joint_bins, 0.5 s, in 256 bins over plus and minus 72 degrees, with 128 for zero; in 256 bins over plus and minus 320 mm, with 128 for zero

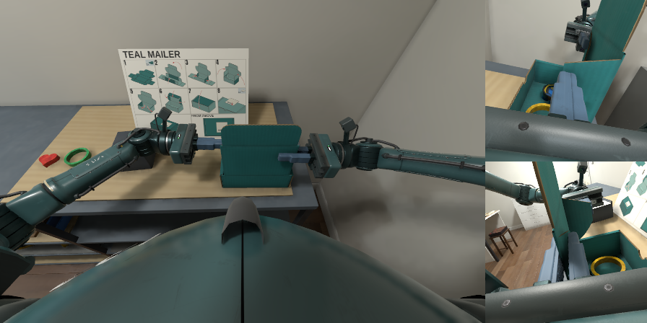R joints 72 61 -106 104 11 48 -128, 398 -100 165, 1 100 1, 100 -1 -3, 8. L joints 37 45 -53 93 -35 52 -92, 446 59 151, 0 -100 -4, -100 0 2, 0. Torso joints 459. Base. Head 0 52. Camera 104 0 510, 62 0 -79, 0 -100 0

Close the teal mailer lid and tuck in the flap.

135 116 118 110 138 137 170 1 150 130 105 122 119 124 186 0 128 128 128 128 128 128
